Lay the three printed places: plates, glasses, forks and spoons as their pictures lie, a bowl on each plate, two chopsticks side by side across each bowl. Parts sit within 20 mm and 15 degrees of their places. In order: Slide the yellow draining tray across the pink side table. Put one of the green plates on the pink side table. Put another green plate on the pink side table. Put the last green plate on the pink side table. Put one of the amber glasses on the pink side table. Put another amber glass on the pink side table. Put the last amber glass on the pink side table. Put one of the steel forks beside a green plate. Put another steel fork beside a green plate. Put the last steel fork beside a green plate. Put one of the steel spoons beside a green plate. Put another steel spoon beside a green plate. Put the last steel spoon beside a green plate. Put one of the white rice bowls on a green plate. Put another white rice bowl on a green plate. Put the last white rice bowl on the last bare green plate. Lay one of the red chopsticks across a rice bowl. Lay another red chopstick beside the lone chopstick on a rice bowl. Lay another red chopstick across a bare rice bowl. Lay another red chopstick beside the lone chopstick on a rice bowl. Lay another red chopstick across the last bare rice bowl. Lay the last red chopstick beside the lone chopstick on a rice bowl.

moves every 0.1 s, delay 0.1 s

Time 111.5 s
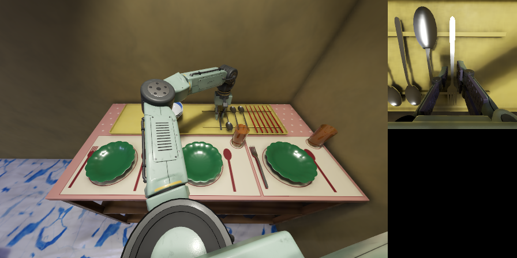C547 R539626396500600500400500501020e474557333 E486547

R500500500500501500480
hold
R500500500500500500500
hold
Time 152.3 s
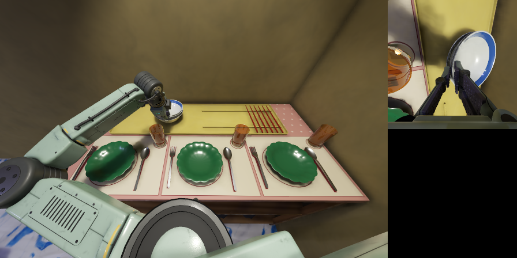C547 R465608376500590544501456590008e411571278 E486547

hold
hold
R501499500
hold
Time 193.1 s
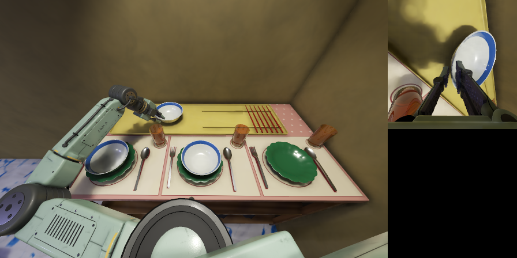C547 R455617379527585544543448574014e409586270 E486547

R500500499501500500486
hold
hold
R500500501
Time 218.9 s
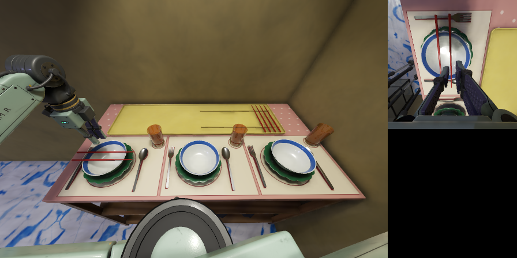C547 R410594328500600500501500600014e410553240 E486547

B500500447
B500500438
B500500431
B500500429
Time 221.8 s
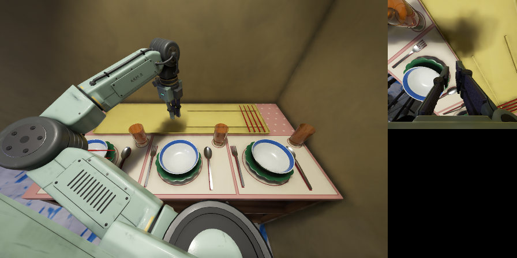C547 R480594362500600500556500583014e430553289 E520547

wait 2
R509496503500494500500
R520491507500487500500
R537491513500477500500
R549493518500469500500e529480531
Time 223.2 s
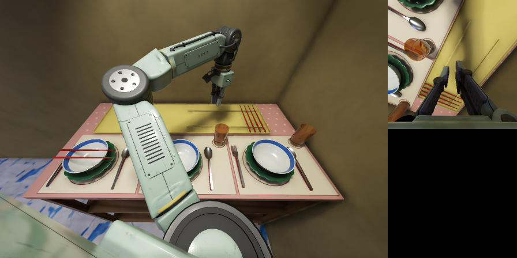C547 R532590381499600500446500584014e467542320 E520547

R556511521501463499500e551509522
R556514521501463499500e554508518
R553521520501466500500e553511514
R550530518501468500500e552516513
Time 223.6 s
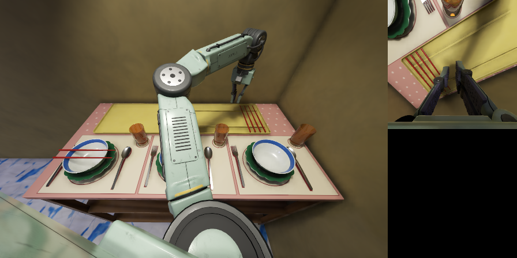C547 R557593390500600500410500544014e491546331 E520547

R540540515501473500500e540522510
R530547512501479499500e529525509
R517542508501488499500e514521506
R506530504e503514504
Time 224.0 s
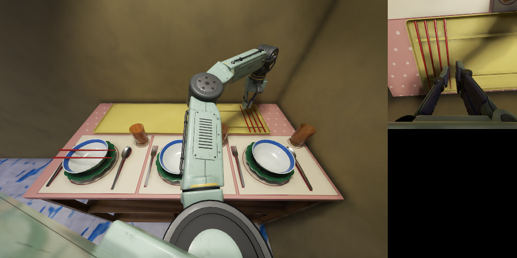C547 R576611396500600499400500502014e511556335 E520547

R500516501
R499506500500500500500
hold
hold
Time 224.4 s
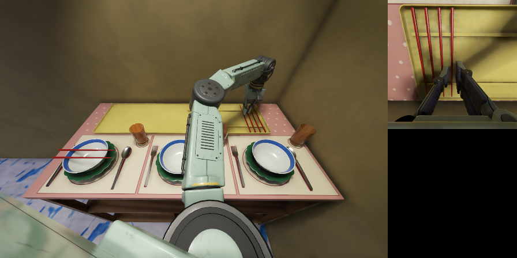C547 R577617397500600500400500501014e511558336 E520547

hold
hold
R499499500
hold
R499500501
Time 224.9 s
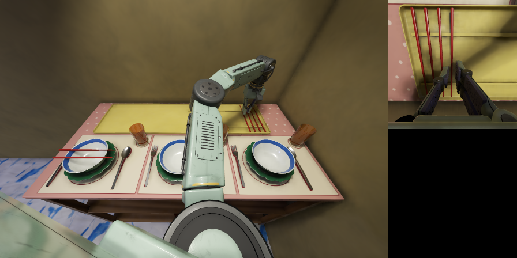C547 R577617397500600500400500501014e511558336 E520547

hold
hold
hold
R501506498
R502513496
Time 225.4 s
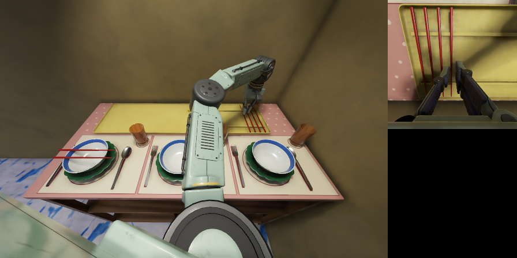C547 R577617397500600500400500501014e510559336 E520547

R502519496
R501520497500501500500
R501518498
R500512499
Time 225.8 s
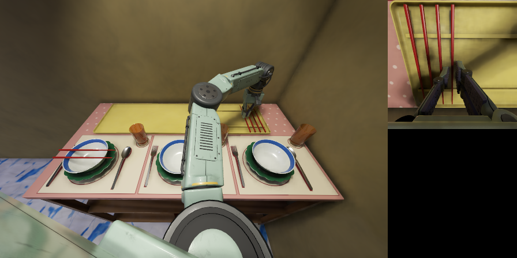C547 R577624396500600500400500501014e509562337 E520547

R500506500
hold
hold
hold
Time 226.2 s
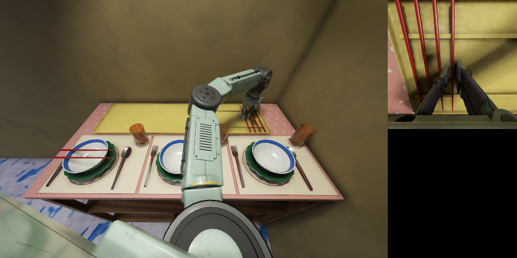C547 R578628396500600500400500502014e509563337 E520547

R500500500500500500486
hold
hold
hold
hold
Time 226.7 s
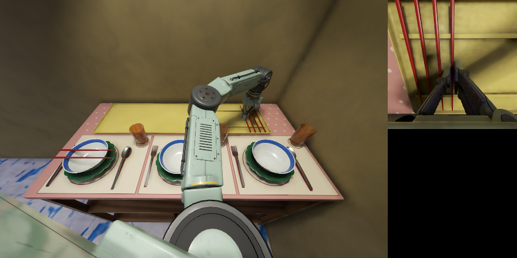C547 R578628396500600500400500502005e509563337 E520547

hold
R500495500
R500487500e501490498
R498473498500501500500
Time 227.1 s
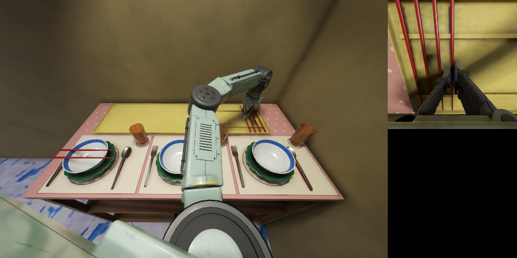C547 R578627395500600500400500502005e509563337 E520547

R494458495500502500500
R487449489500506500500
R477450481500511500500e471470491
R467457473499516500500e458470487
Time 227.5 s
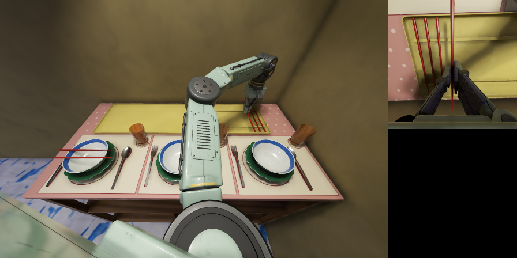C547 R575611393500600501400500506005e505555335 E520547

R459467466499520500500e449476484
R455479462499522500500e444485482
R453489460498523501500e443498482
R451495459498524501500e442510482
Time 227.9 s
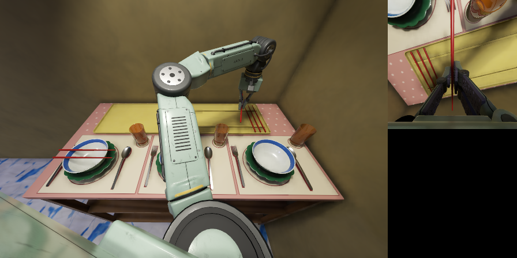C547 R559596380500600501406500533005e484544328 E520547

R451499460499524500500
R451500460499524500500
R451500459498524501500e451506468
R452500459498524501500e453502462
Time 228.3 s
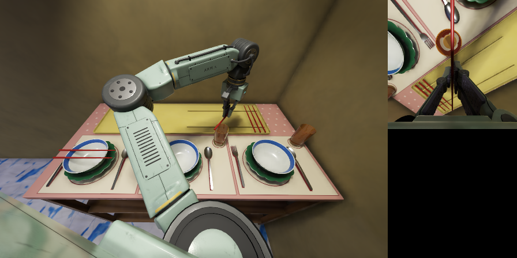C547 R535595360500600502426499567005e454548315 E520547

R451501459499524500500e454507459
R451501459499524500500e456515458
R451502459498524500500e460515454
R451505459498524501500e463509446
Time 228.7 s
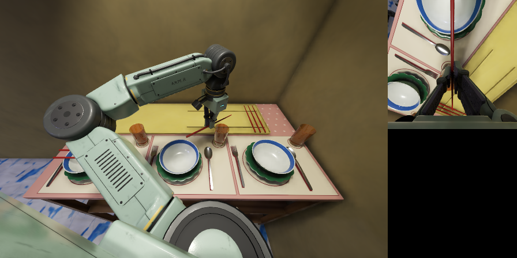C547 R516595345500600501450499587005e439552301 E520547

R451508459499525501500e466506438
R454515460499524500500e471505433
R456525463499522500500e476514435
R467531472499516500500e482524451
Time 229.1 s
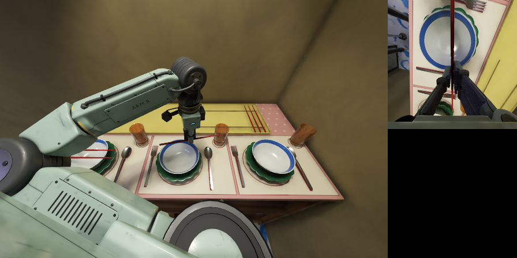C547 R495598327500600501484499599005e424555275 E520547

R481532484499510500500e490524473
R492527493
R497518498500501501500
R500509500
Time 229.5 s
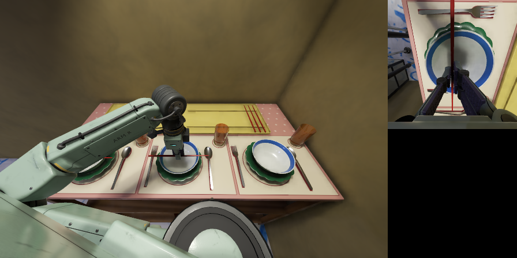C547 R486611319500600500501500600005e418564260 E520547

R500503500
R500501500
hold
hold
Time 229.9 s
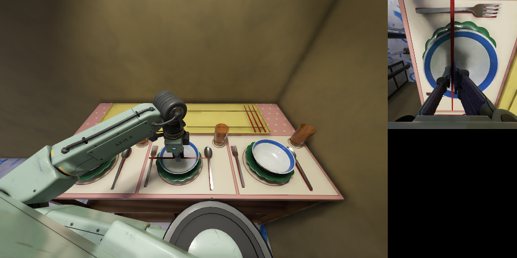C547 R485614319500600500501500600005e418566260 E520547

R500500500500500500510
R500500500500500500508
hold
hold
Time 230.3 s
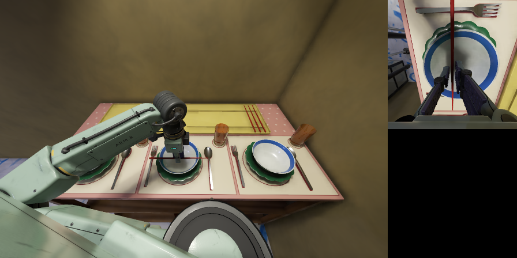C547 R485614319500600500501500600014e418566260 E520547

R500494500
R500483500
R507473506500497500500
R520466516500491500500e511470528
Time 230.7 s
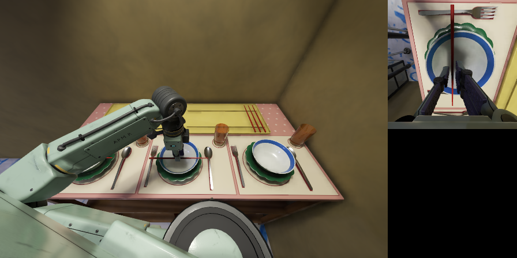C547 R486609319500600500500500600014e418564261 E520547

R532468526500485500500e519462542
R541477533500481500500e525462549
R547485537500479500500e531465552
R547491538500478500500e533479554
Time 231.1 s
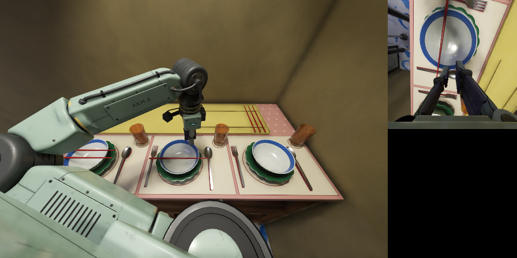C547 R501597331499600500477500597014e426550277 E520547

R549493539501477499500e535493556
R549496539501478499500e537501554
R549498539501478500500e541504552
R548500539501477500500e544499545
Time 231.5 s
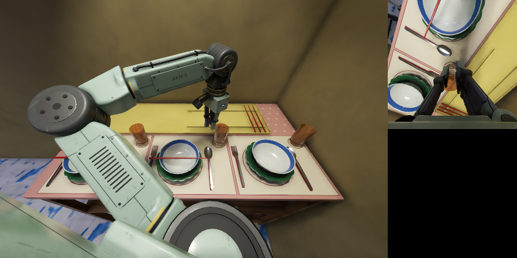C547 R522594348500600500446500584014e442544301 E520547

R549501540501477500500e547494538
R550501540501477499500e549505539
R550503540501477499500e550513537
R548507539501477500500e552508530
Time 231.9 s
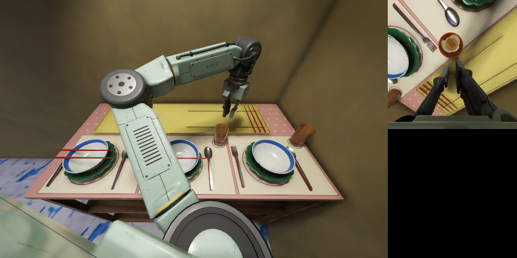C547 R543594364500600499421500561014e463544319 E520547

R548508539501477500500e555504524
R547510539501478500500e556506520
R546515538501478500500e557510517
R545520538501479500500e559514514
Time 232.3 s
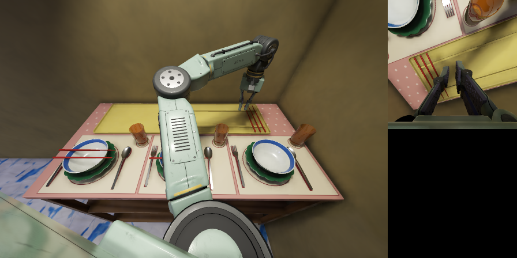C547 R564597381500600499405500532014e487547330 E520547

R542528535502481500500
R536537530502483500500
R526541522501487500500
R513536513501493500500
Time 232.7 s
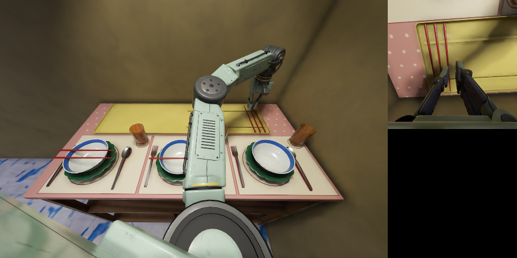C547 R582609395500600499400500505014e512555335 E520547

R503524505
R499512502501499500500
hold
hold
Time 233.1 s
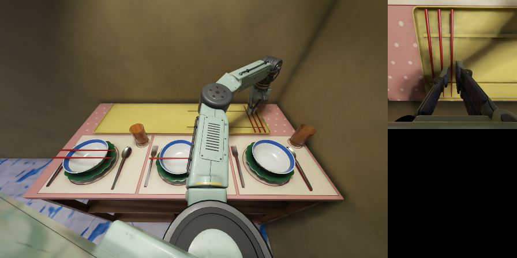C547 R584617397500600500400500500014e517561336 E520547

hold
R500507499
R501514498e498504501
R501520498500501500500e497505501
R501520499
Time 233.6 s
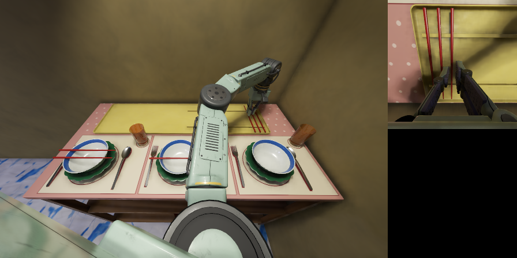C547 R584620396500600500400500501014e517562336 E520547

R500517499
R500512499
R500506500
hold
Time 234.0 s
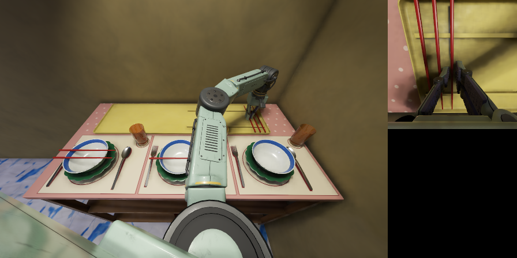C547 R584628396500600500400500501014e516565337 E520547

hold
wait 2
R500500500500500500486
hold
hold
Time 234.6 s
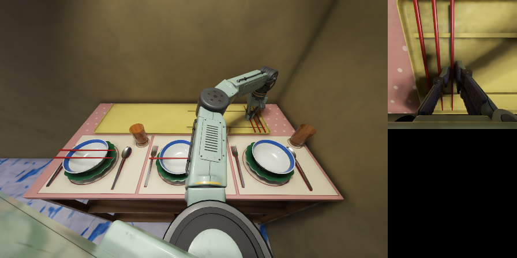C547 R584628396500600500400500501014e516566337 E520547

hold
hold
hold
R500498500
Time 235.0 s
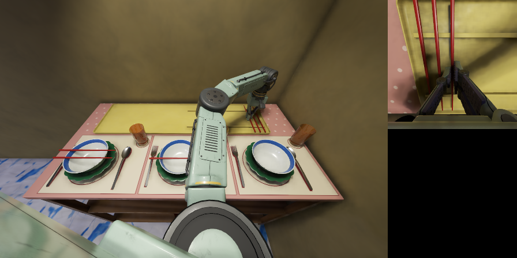C547 R584628396500600500400500501005e516566337 E520547

R500491500
R499481499
R495465497500502500500
R489453493500505500500e489474496
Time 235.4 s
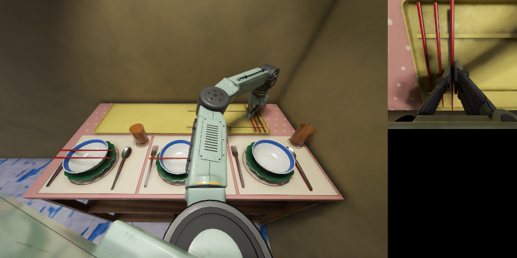C547 R584624396500600500400500501005e516564337 E520547

R479449485500510500500e474469494
R468453478500514500500e460471493
R459463473499518500500e448477490
R455472469498521500500e446482488
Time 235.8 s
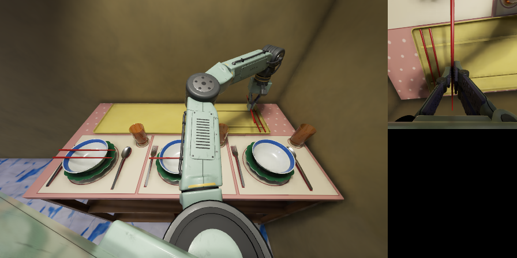C547 R575603390500600501401500515005e504552334 E520547

R451479466498523500500e442486484
R449485465499523501500e442491480
R447490464499524501500e442496477
R447494463499524500500e443501474
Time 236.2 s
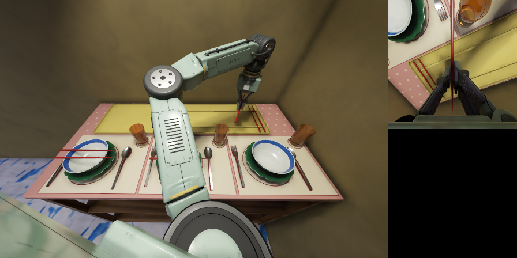C547 R555594376500600501411500546005e479545328 E520547

R448497464498524500500e447505472
R447499464498524501500e449509470
R447501464499524501500e451513467
R447503464499524500500e453515463
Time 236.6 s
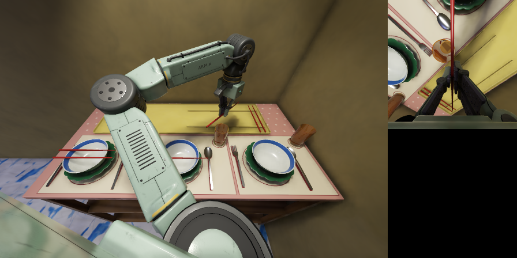C547 R532592360500600501433499574005e455547315 E520547

R448505464498524500500e455518460
R448507465499524500500e460508452
R449511465499524501500e462508447
R449515465499523501500e466506441
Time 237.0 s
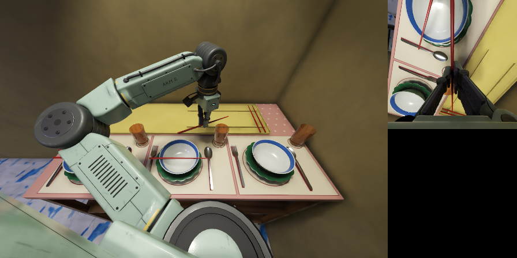C547 R510594345500600501463499593005e435552297 E520547

R452523467499522500500e470515442
R457531471499520500500e476518446
R472533481499513500500e486510461
R487530491500506500500e493508479
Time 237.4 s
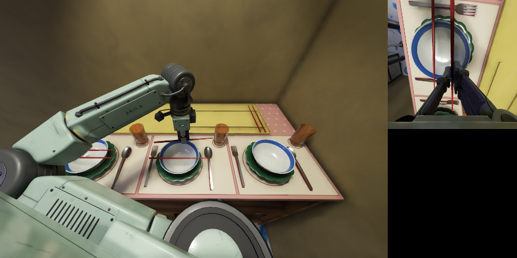C547 R489603331500600500495500600005e422558272 E520547

R495522496e497508492
R498514499500501500500
R500507500
hold
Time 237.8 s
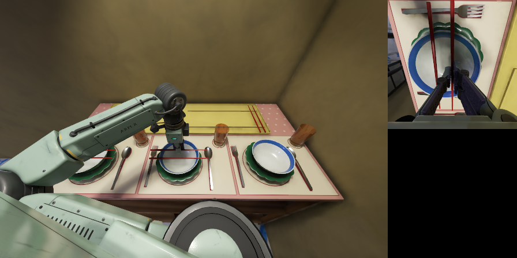C547 R485614328500600500501500600005e420561266 E520547

hold
hold
hold
R500500500500500500510
R500500500500500500508
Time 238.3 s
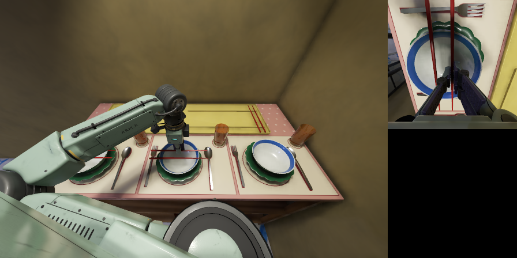C547 R485614328500600500501500600005e420562266 E520547

hold
hold
R500498500
R500489500
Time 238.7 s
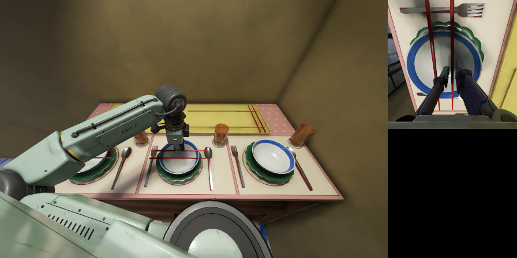C547 R485614328500600500501500600014e420562266 E520547

R502478502500499500500
R514468510500494501500e510476518
R528466519500488501500e517467532
R540472526500483500500e525466543
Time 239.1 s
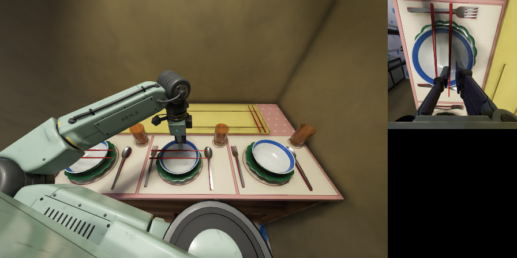C547 R490603331500600500495500600014e422556270 E520547

R547481531500479499500e530470547
R550488533500478500500e533485555
R552492534500478500500e536494556
R551496534501478500500e537503553
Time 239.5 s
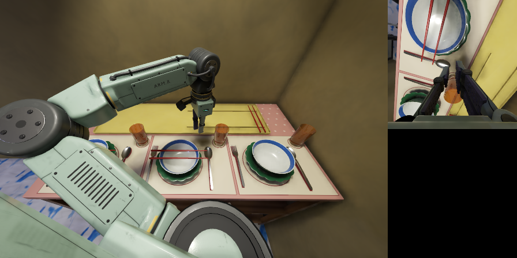C547 R510595344499600500465500594014e434545291 E520547

R551497534501477500500e541503549
R552499534500477499500e545496542
R553499535501477499500e548495538
R551500534501478500500e547508537
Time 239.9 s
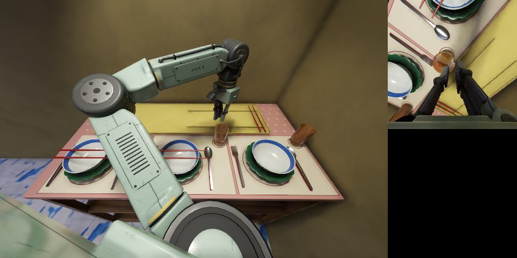C547 R533594359500600499435501576014e453544312 E520547

R551502535501478500500
R552506535501477500500
R551506534501478500500
R551508535501478500500e558505519
